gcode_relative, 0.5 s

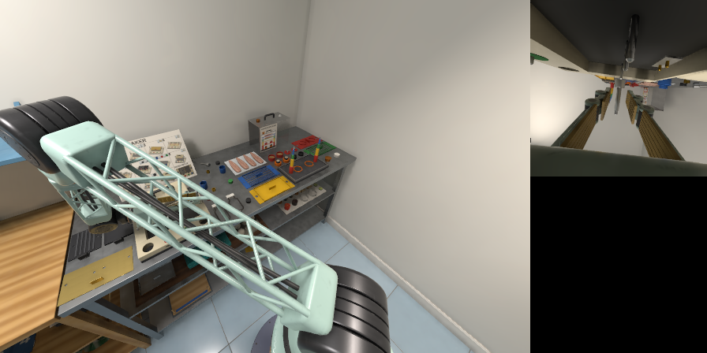R 745 107 95, -2 -97 -24, 100 -2 0, 39. Base. Camera 49 161 743, 63 -44 -64, -57 -82 0

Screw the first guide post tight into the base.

G91 G1 X0.0 Y-3.5 Z0.2 A10.8 B0.3 C0.1 S39.6
